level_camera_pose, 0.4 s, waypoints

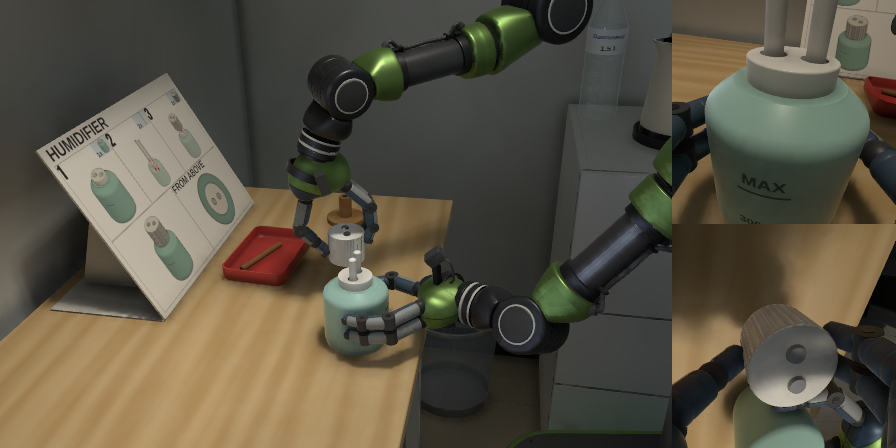R -5 494 943, 29 96 5, 94 -29 17, 49, tips 0 -33 145, 12 33 146, -12 33 146. L 10 534 819, -99 10 9, 9 0 100, 82, tips 0 50 145, 12 -49 146, -12 -49 146. Base. Camera 589, -2 44 90, 100 4 0
R499624486529596505594471517049t500500500i500500500m500500500 L502633455401510509509500600082t500500500i500500500m500500500 B500500500

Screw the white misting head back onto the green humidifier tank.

R500602470529596502595471507034t500515496i500487497m500487497 L502633455401511509509500600067t500473498i500521498m500521498
